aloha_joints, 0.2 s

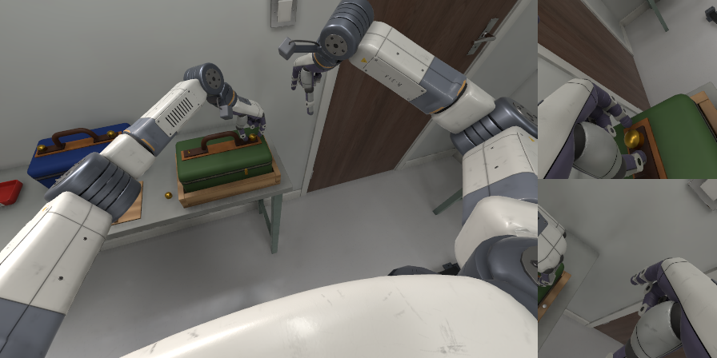R joints 70 54 -56 106 -123 85 -136, 598 -266 284, 0 0 -100, 100 0 0, 72, tips 15 -12 123, 16 105 124, 6 44 74, -10 40 66, -22 39 60. L joints 71 -3 -64 47 82 -68 -43, 630 -129 158, 0 0 -100, -11 99 0, 18, tips 15 -24 124, 15 -70 126, 7 -44 73, -10 -41 65, -22 -40 58. Torso joints 730. Base. Camera 120 -22 632, 56 -18 -81, -30 -95 0
[1.245, -0.057, -1.112, 0.825, 1.431, -1.181, -0.745, 0.19, 0.015, -0.024, 0.124, 0.015, -0.070, 0.126, 0.007, -0.044, 0.073, -0.010, -0.041, 0.065, -0.022, -0.040, 0.058, 1.230, 0.934, -0.972, 1.847, -2.150, 1.475, -2.370, 0.75, 0.015, -0.012, 0.123, 0.016, 0.105, 0.124, 0.006, 0.044, 0.074, -0.010, 0.040, 0.066, -0.022, 0.039, 0.060, 0.730, 0.000, 0.000, 0.000]

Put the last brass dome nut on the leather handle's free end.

[1.278, -0.040, -1.157, 0.847, 1.479, -1.171, -0.718, 0.19, 0.015, -0.022, 0.124, 0.015, -0.071, 0.126, 0.007, -0.044, 0.074, -0.010, -0.041, 0.066, -0.021, -0.040, 0.059, 1.230, 0.935, -0.972, 1.848, -2.150, 1.475, -2.369, 0.75, 0.015, -0.012, 0.123, 0.016, 0.106, 0.124, 0.006, 0.044, 0.074, -0.010, 0.040, 0.066, -0.021, 0.039, 0.059, 0.730, 0.000, 0.000, 0.000]
